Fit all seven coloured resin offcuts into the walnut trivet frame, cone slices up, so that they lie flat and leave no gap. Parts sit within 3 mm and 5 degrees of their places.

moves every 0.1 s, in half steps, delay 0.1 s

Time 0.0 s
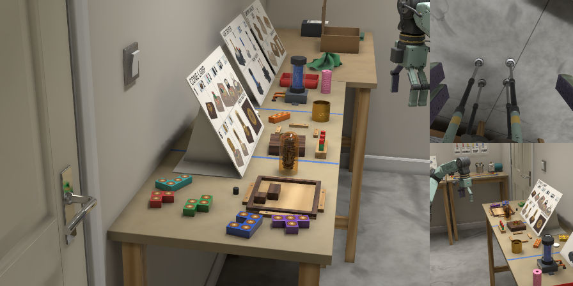C520 R624617648500600500482500598120e660588571

hold
B501498500
B503494500
B507487500
B510480500
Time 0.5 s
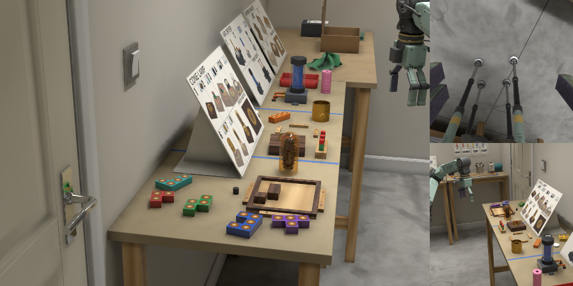C520 R623617649500600500482500598120e660588572

B513474499
B516469499
B519464499
B520462500
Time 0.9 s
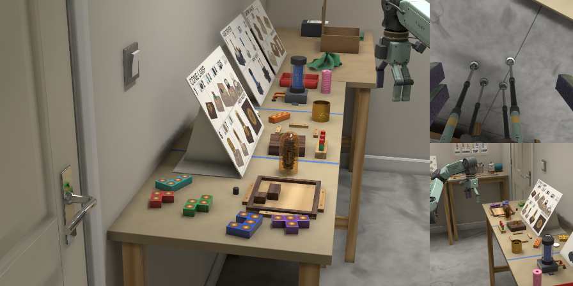C520 R615617660500600500482500598120e652588582

B520460500
B521458500
B521459499
B521459499
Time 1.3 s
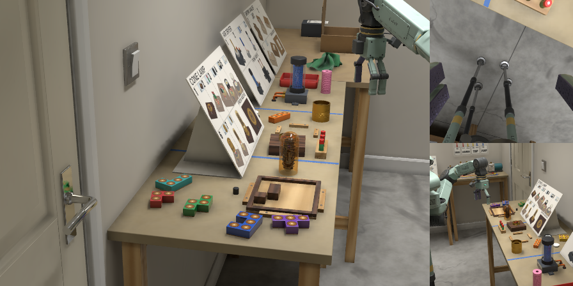C520 R604617675500600500482500598120e641588597

B520462499
B518466499
B515471500
B513475500
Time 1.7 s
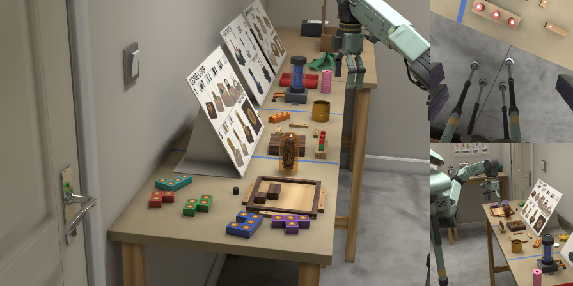C520 R592617690500600500482500598120e629588612

B510480500
B507486499
B504493500
hold
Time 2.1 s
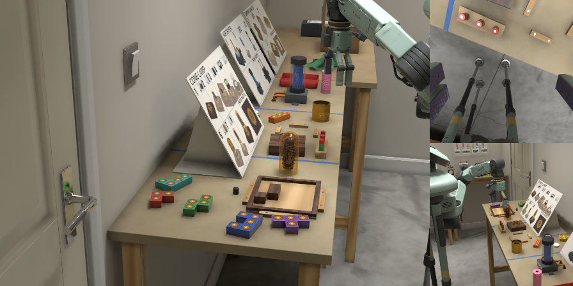C520 R587617697500600500482500598120e623588620

hold
hold
hold
hold
hold
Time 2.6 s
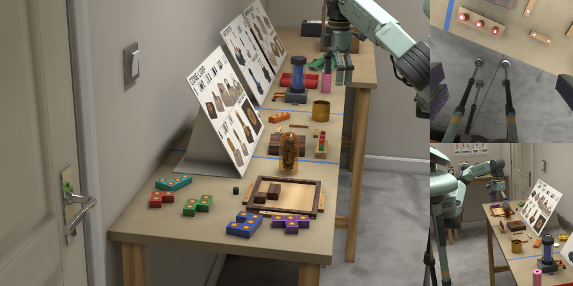C520 R587617696500600500482500598120e623588620

R489502516500496500460
R477506533500490500460
R460512559500484500460
R443516578500478500460e430488560
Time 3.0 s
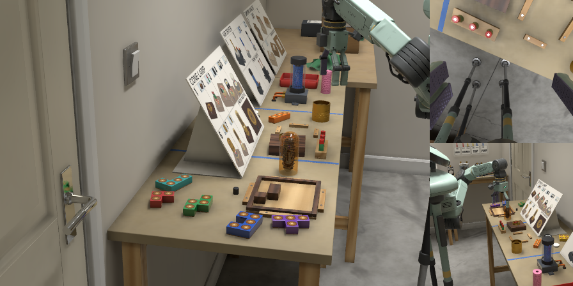C520 R584618701500600500477500597110e620586622

R431520590500474500467e400512573
R423522596500470502500e403514581
R421522594502470502500e419510583
R417520591502470502500e423518590
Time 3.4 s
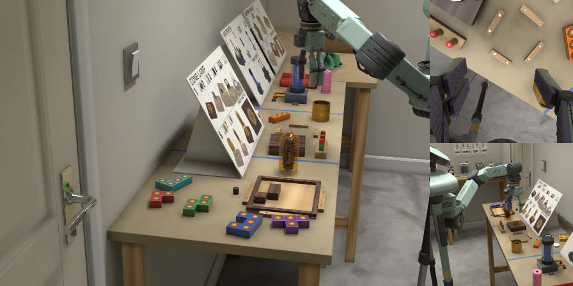C520 R569622720501600499459501591075e603586637

R409522587502470502500e433516592
R407524583500470502500e447508592
R403522581500468502500
R402520577502468504500
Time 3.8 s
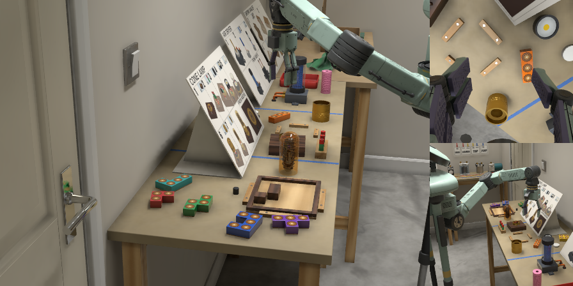C520 R550626738502600499440502580073e588588657

R398522573502470504500
R398526569502470504500
R402544561500472502500
R410564551500476502500
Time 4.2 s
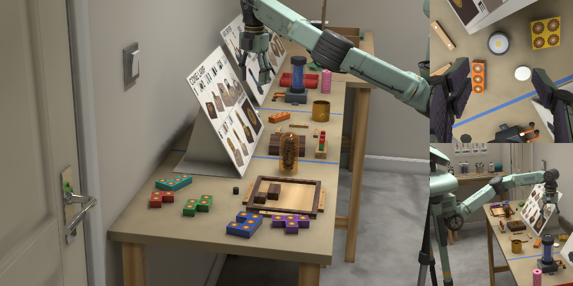C520 R529631753501600500423501564073e581592680

R423580540502480504500
R435582532502482504500
R453570523500488504500
R472550513500494502500
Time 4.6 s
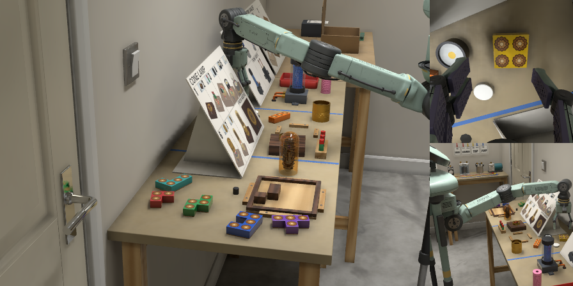C520 R514647761501600500415501553073e576602697

R488526506
R496508500
R500500500500500502500
hold
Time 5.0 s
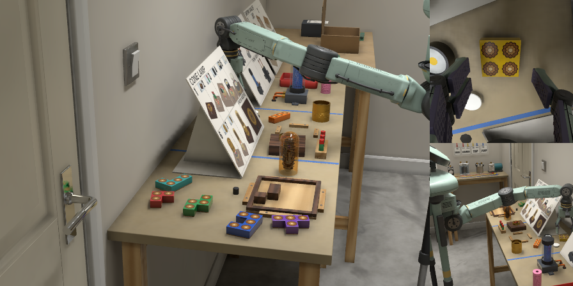C520 R511652762500600500414500552073e575606701

R500502500
R500516498
R502532498500498500500
R502538498
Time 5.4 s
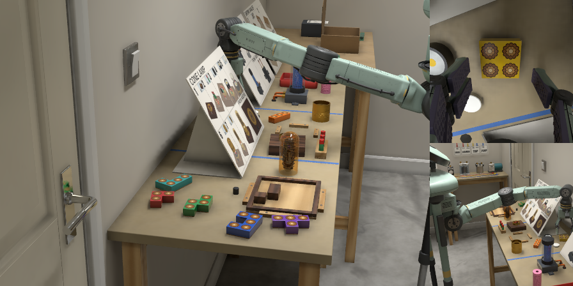C520 R511654762500600500414500551073e575606700

R500534498
R500526500
R500516500500500500472
R500508500
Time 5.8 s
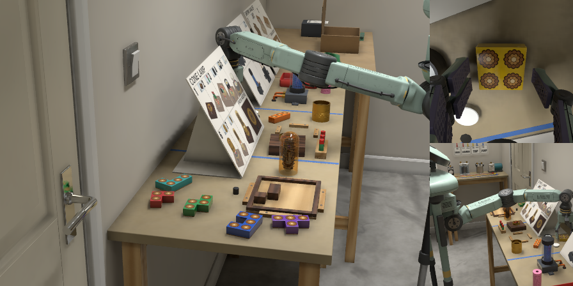C520 R512661762500600500414500551073e574609697

hold
hold
hold
hold
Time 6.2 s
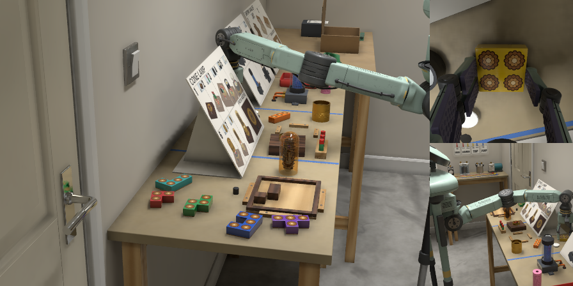C520 R512661762500600500414500551055e574609697

R500496500
R502480500
R504458498
R516426491
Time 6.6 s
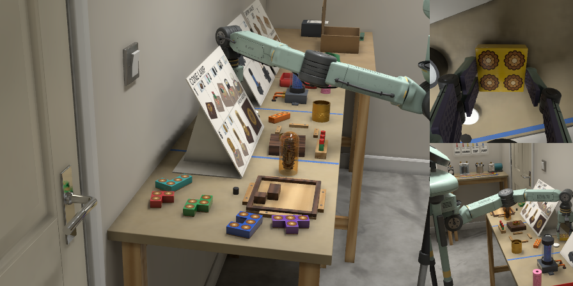C520 R512658762500600500414500551054e574609697

R528400485
R539386477
R545384473
R553394466
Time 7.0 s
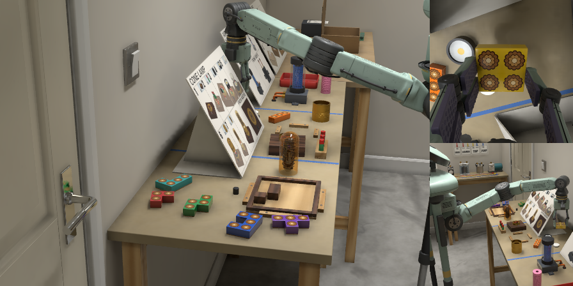C520 R518637758499600500414499551054e577599694

R567406456
R584444441
R596480427
R601500415e528500373
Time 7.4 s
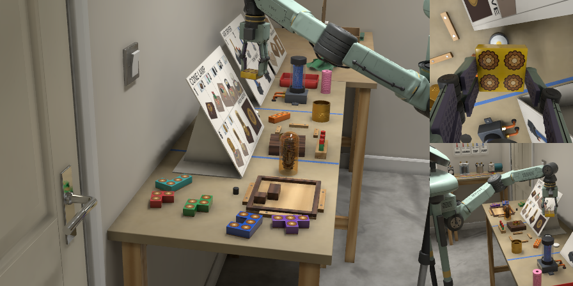C520 R534622748498600500414499551054e583588680

R597502411500498496500e532512381
R589504407500494496500
R585504401500490496500
R579504392500488496500
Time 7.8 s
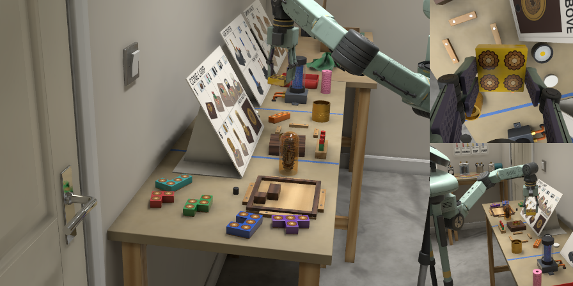C520 R553622729498600500413498548054e591587654

R572506386500486496500
R560506384498484496500
R552506378498482496500e585518409
R540504375500484498500e595514417
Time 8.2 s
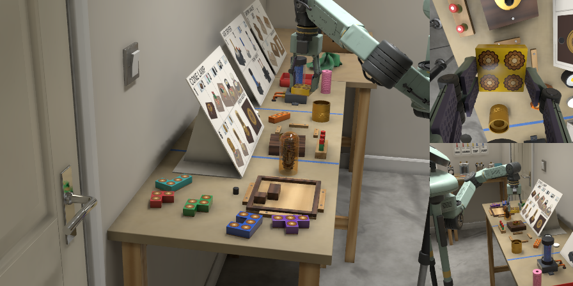C520 R568623705499600500408499539054e606590631

R528504375500484498500e592520427
R516506368498484498500e586532435
R506506366498484498500e586526447
R494504370500486498500e585508463
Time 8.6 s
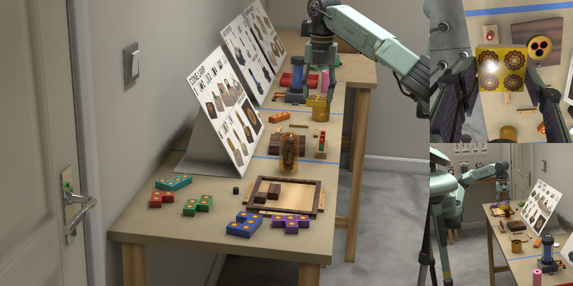C520 R573624678500600500404500528054e625595615

R486504369500490500500e583494475
R478504373498494500500e561500482
R470504371e550490492
R462508377e530494495
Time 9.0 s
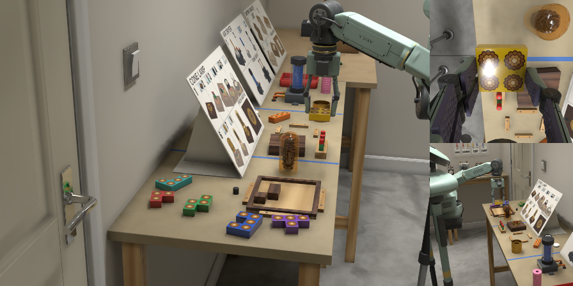C520 R570625650501600501402500521054e642596608

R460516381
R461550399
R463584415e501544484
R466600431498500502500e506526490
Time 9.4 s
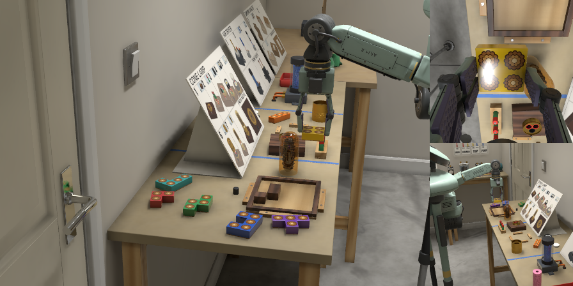C520 R562632627501600501402501521054e644599607

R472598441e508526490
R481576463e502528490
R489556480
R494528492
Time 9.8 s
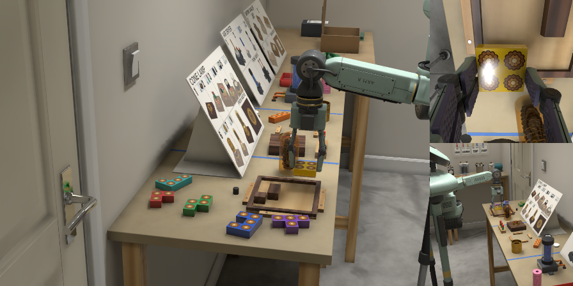C520 R557650617500600500402500521055e645605604

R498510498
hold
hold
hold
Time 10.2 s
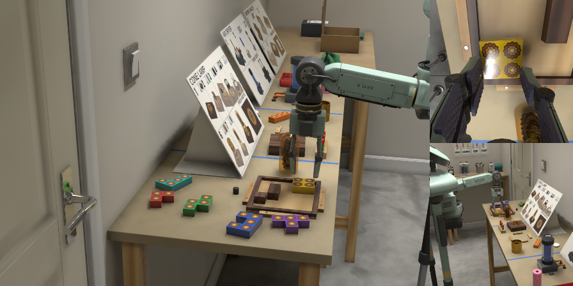C520 R557652616500600500402500521045e645607604

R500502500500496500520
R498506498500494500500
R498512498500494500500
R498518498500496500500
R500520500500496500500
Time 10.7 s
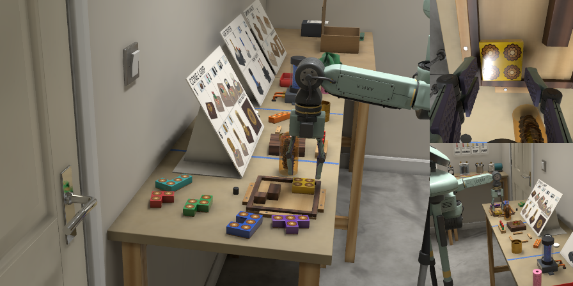C520 R556654616500600500402500518060e645607604

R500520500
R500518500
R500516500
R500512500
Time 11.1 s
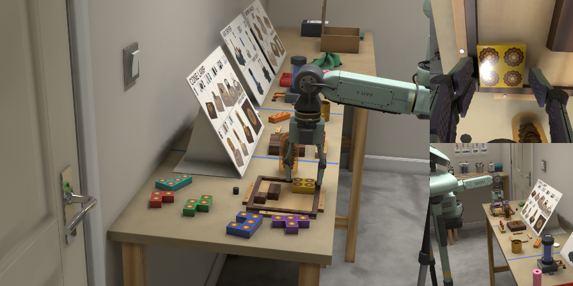C520 R556658616500600500401500516065e645609603

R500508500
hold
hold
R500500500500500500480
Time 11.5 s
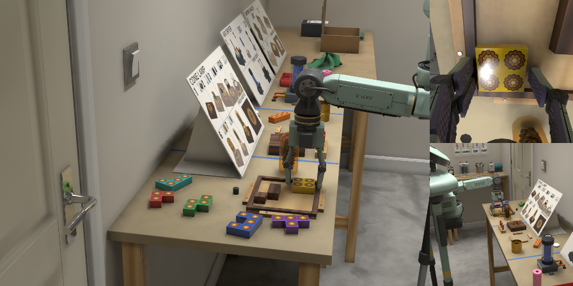C520 R556660616500600500401500516065e645610603

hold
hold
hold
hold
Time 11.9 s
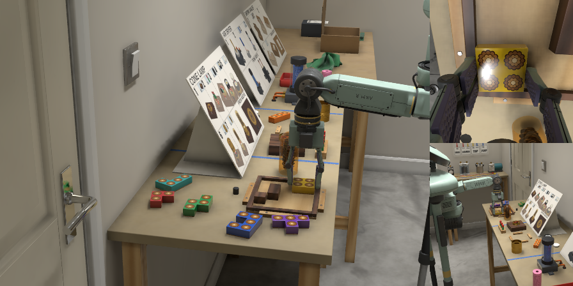C520 R556660616500600500401500516055e645610603

hold
R500498500
R500496500500502500500
R500494502500504500500
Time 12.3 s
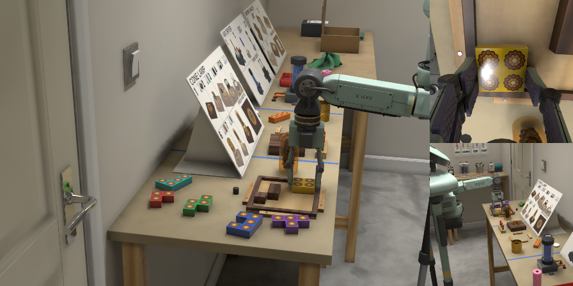C520 R556660616500600500401500516055e645610603

R502496502500506500500
R504498504500508500500
R504504504
R504506504
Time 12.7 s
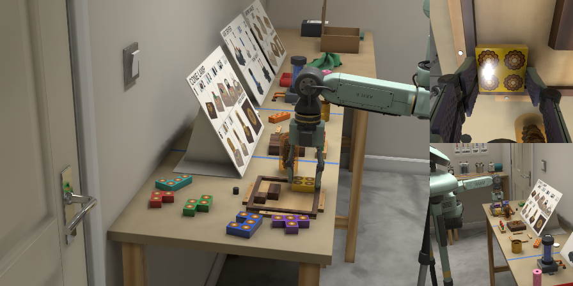C520 R557659616500600500402500520054e645610603

hold
hold
hold
R500500500500500500510
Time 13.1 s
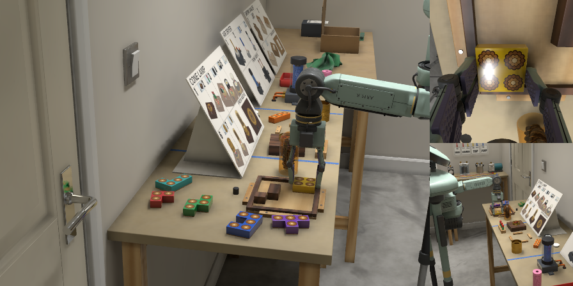C520 R557660617500600500402500521054e646610603

R500500500500500500508
hold
hold
R500490500
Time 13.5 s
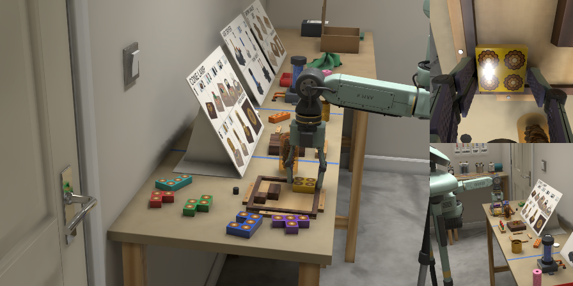C520 R557660617500600500402500521063e646610603

R500470500
R500440510500502500482
R499412528500504500500
R499392544500504500500
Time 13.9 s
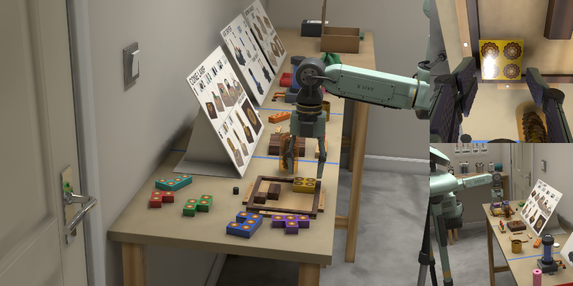C520 R557651618500600500402500522056e645607604

R498386556500506500500
R500408576500510500500
R499446604500512500500
R498478624500514498500
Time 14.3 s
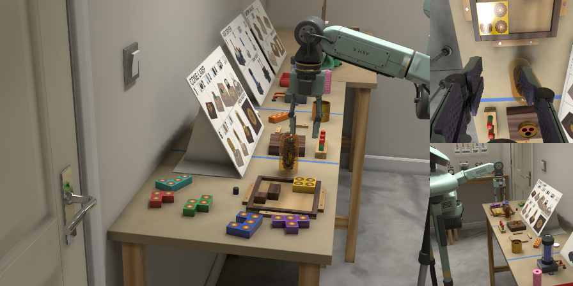C520 R557630632500600500404500527045e641596609

R496494632502516498500
R498506634502516500500
R498516632500516500500e449484528
R498522632500516500500e443484534
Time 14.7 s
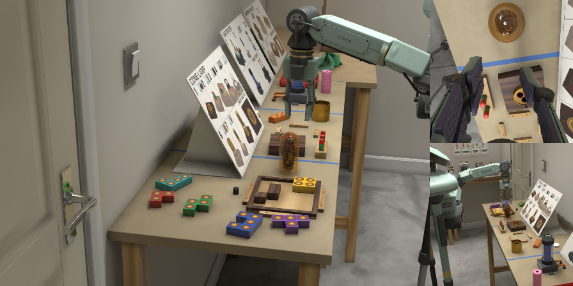C520 R556629660500600500408500538045e632592614

R498528632502516500500e435494536
R498532630502516500500e417524535
R498532630502516500500e413528543
R496532632502516500500
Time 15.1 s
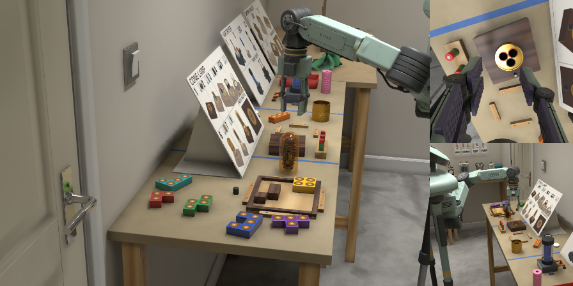C520 R556635688500600499413500549045e617591621

R498532632502516500500
R498530628502516500500e422508572
R498530628502516500500e416530577
R496532632502516500500e419532587
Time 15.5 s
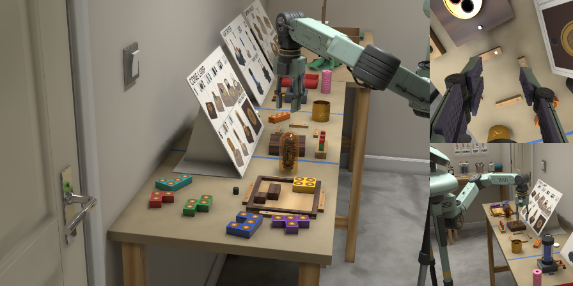C520 R555641716500600499419501559045e600593635

R496532628502516500500
R498530628502516502500
R498530624502514502500
R497530602502512502500
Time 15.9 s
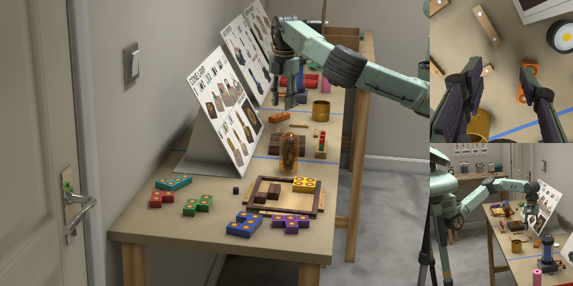C520 R555648743500600500426501568045e585597655

R498528568502508500500
R499520536502504502500
R498510514
hold
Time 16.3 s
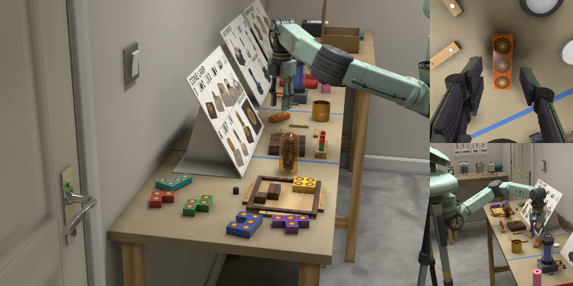C520 R555653756500600500430500571045e579600669

R500500498500500500500
hold
R500508500
R498522500
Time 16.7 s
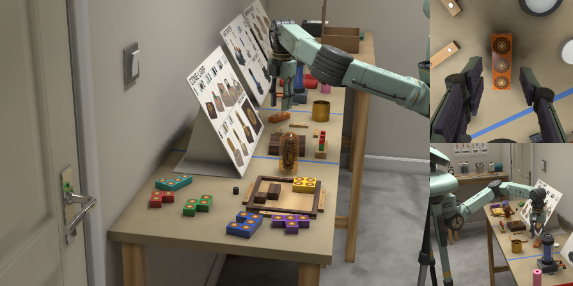C520 R555653756500600500430500571045e579600669

R498532498
R500532500
R500526500
R500518500
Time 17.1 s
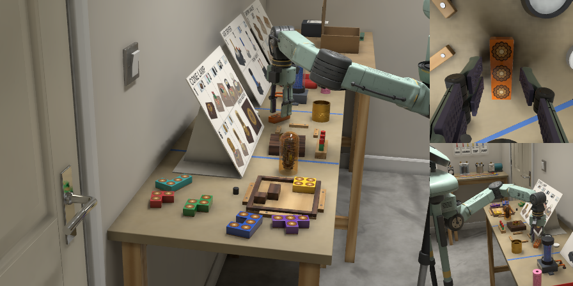C520 R555659756500600500430500571045e578602669

R500510500500500500472
hold
R500500500
hold
